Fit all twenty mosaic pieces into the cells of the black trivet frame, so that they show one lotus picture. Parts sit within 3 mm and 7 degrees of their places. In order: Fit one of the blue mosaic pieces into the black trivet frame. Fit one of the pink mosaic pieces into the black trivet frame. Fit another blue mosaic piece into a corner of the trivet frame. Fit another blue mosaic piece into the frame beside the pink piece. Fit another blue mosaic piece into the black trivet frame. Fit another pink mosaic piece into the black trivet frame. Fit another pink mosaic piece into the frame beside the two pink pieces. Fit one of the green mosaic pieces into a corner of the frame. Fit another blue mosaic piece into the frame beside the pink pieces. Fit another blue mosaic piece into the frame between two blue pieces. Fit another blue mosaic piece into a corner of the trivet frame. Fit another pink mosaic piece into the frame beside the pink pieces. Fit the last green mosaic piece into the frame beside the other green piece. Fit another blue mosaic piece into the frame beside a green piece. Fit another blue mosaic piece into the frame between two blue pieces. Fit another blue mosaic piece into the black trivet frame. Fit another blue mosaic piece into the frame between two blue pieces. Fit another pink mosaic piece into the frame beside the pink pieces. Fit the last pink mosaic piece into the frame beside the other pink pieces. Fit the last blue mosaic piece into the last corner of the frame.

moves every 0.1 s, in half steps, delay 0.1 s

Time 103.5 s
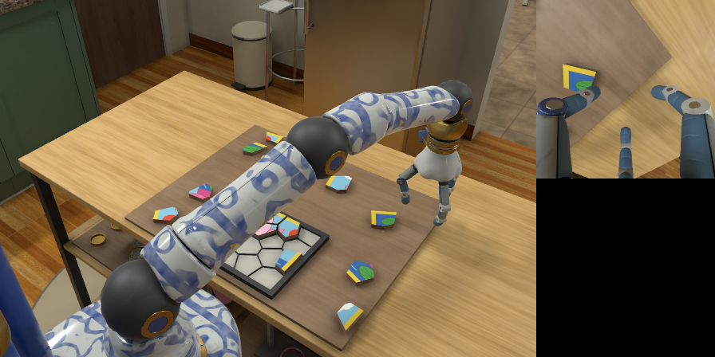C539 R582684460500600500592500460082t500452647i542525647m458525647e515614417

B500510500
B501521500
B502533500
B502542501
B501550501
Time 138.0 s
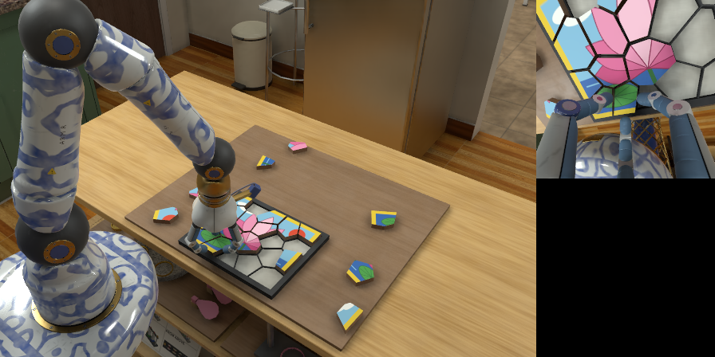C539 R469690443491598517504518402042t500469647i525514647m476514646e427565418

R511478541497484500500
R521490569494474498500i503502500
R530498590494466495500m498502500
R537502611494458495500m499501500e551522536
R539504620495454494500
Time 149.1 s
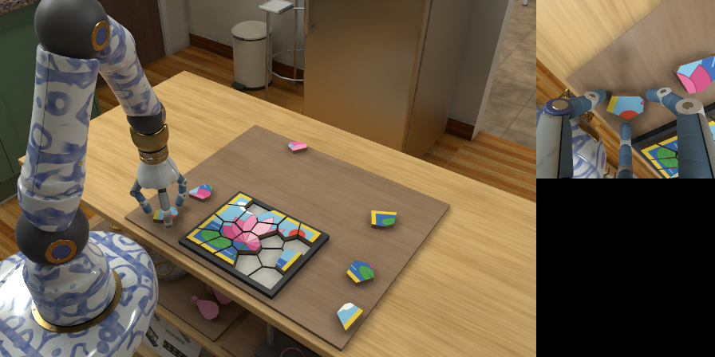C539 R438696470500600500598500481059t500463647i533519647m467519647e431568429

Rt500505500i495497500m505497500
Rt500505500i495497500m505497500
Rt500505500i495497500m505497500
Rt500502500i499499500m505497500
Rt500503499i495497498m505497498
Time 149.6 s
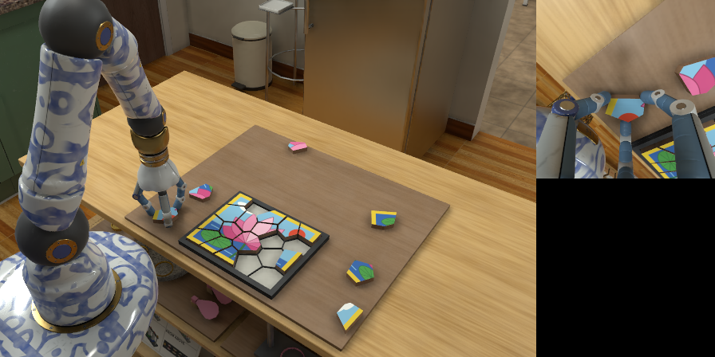C539 R438696470500600500598500481048t500468647i528516648m472516647e431568430

Rt500506497i490495496m508495496
Rt500509497i486493495m512493495
Rt500509497m511494496
R498504506i488493496
R498490506
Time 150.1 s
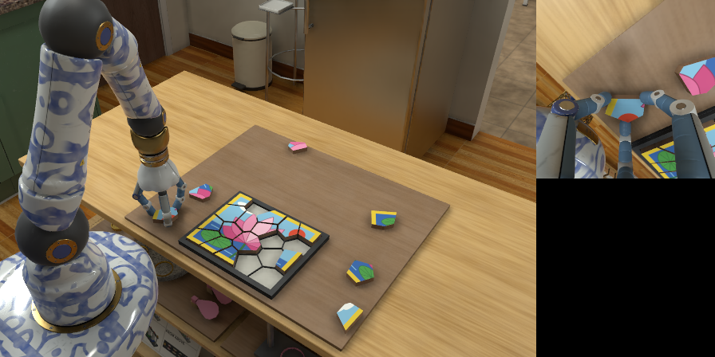C539 R438696470500600500598500481046t500469646i527516647m473515646e431568430

R501476506500498500500m512495496
R513472502498486499500
R530476497497470500500
R551482489496448499500
R570488480494430498500
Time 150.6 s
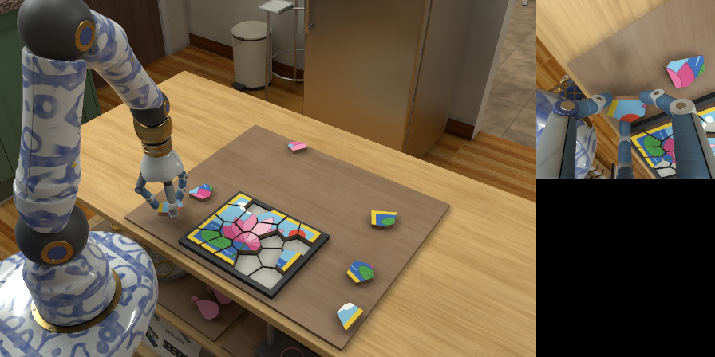C539 R446688467502600499600499509042t500473645i527513646m474513646e426565423

R585498474492416497500t500504499i486496495m513497496
R593504470494408495500t500504499i486496495m512495496
R595506467495402494500
R595506467495402494500e524502458
R598506467494402491500i487496496m513496496e531504453
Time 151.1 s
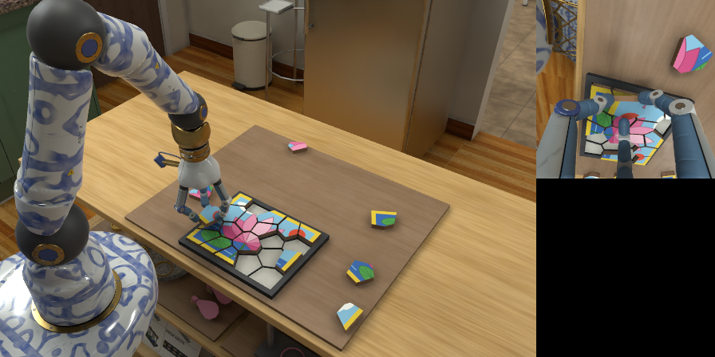C539 R468687459506600498566497575041t500473645i526514646m473512646e433566417

R598506467497402490500
R597506465497400490500i487496496m514497495
R598506467500400490500
R599506465502402491500i487497496
R597506465502404491500m514498495e559538399
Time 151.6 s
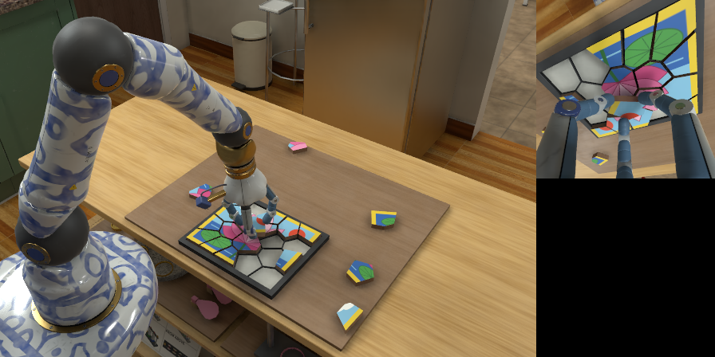C539 R493687449512599507483495598041t500473645i526514646m473512646e444570405

R586510470502414491500m515498495e561548393
R572512474502428494500i488497497e555554398
R549512485502450497500e539546422
R530510493502468497500
R513508500t500502500i486497496
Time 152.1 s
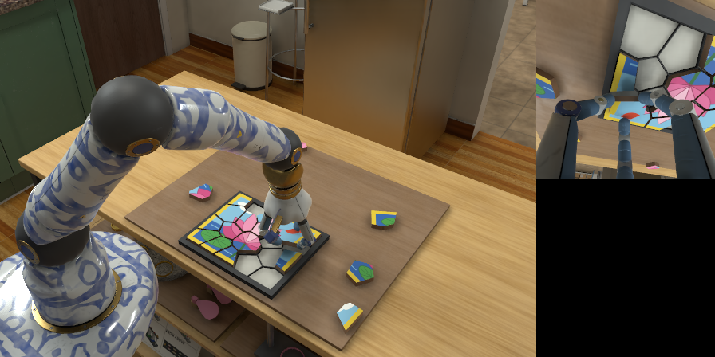C539 R510688442509598516433494574041t500474645i526515646m474513646e456580389

hold
R499504504500500500500
Rm515497494
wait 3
Rm515498494
Rm515498495
R500504507
Rt500501500i486498496
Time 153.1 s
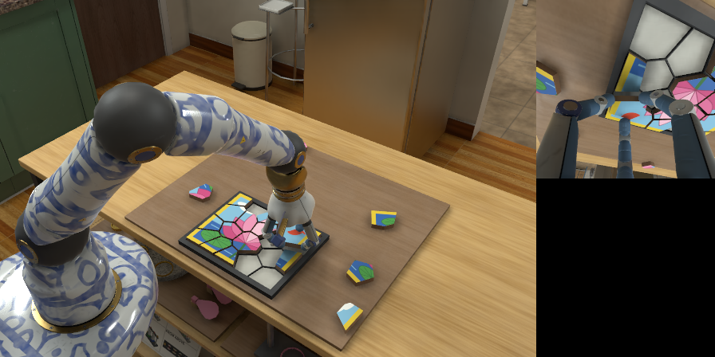C539 R510688442510598517431494572041t500474646i526515646m474513646e457581389

hold
hold
R505506506495498514500
R511508508491498526500
R511512508493498525500
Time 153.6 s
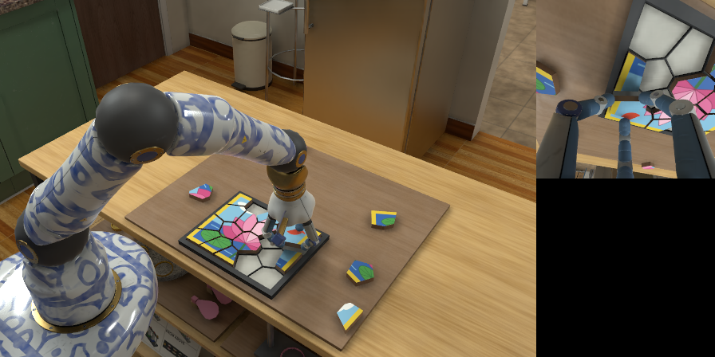C539 R511689443504599515431492572041t500474646i526515646m474513646e461585389

R505514506495500516500
R500514503
R502514504
R500512503
R499510504
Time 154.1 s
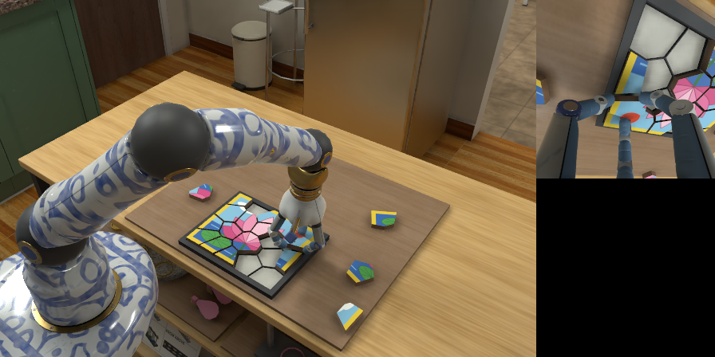C539 R512691443494599512432487572041t500474646i526515646m474513646e466589389

hold
hold
hold
hold
R502506504t500501500i492499498m509498497
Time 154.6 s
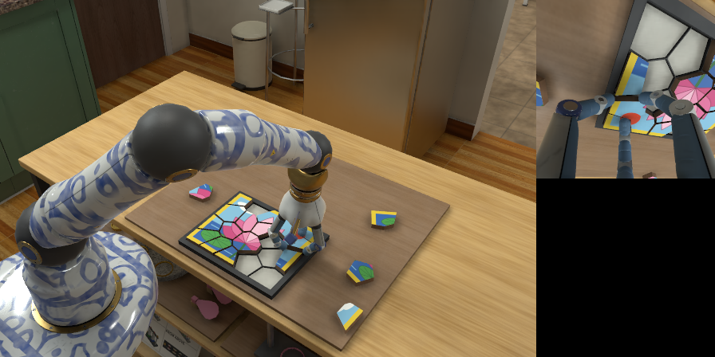C539 R512692443494599512432487572041t500473646i526515646m474513646e466589389

Rt500501500i498500500m502500500
R499508504t500499500i501500500m499500500
R499504504t500498500i501501500m499501500
R499490504t500497500i502501501m498502500
R502474504t500497500i503502501m498502500
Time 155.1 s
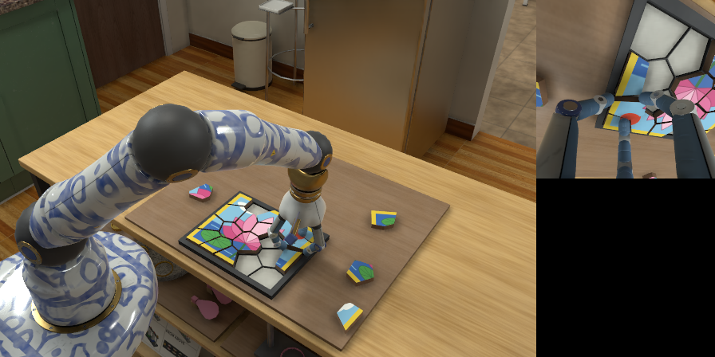C539 R512691443494599512432487572045t500471646i527516646m472514647e466588389

R512472497498510499500t500492500i507504500m494504500
R528482489496524499500t500486500i511506500m490507500
R551494479493542500500t500487500
R569500469491556498500m494505500
R583504460488568499500
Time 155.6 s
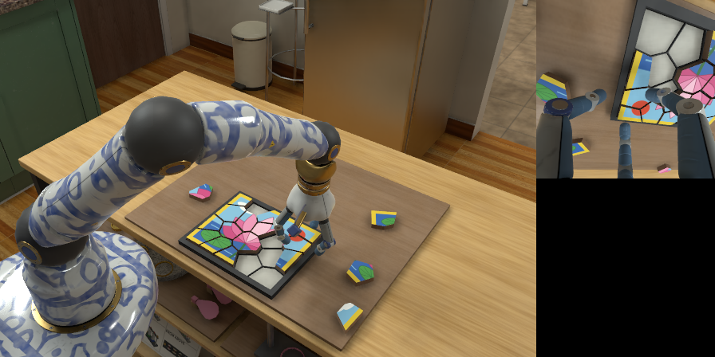C539 R520686439496599510450490586069t500457646i537521647m463521647e466587392

R588504456488572499500i501501500
R582514462488568499500e538542499
R570526468490558500500
R547528478493540500500
R528522489496524499500
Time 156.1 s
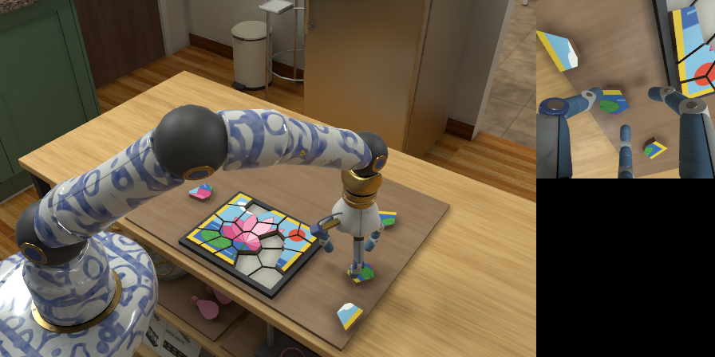C539 R541690428499600502508498600073t500456646i539522647m461522647e474595396

R512512497
R504506501498504499500
hold
hold
hold
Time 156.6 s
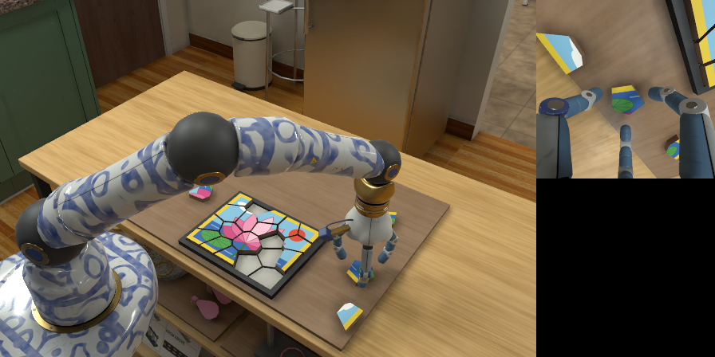C539 R543691427499600501513499599073t500456646i539522647m461522647e475597397

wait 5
R499500504
hold
hold
hold
R499512502t500505500i496498500m504497500
R500520503
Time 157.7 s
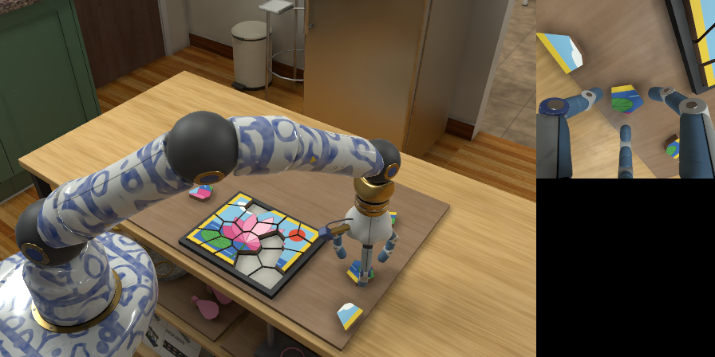C539 R543691427499600501513499599072t500457646i538522647m462522647e475597397

R500524503i496498500m505497500
R499520504t500504500i496497500m505498500
R498516503t500504500i496497500m505498500
R499512504t500504500i496497500m505498500
Rt500504500i495498500m505497500
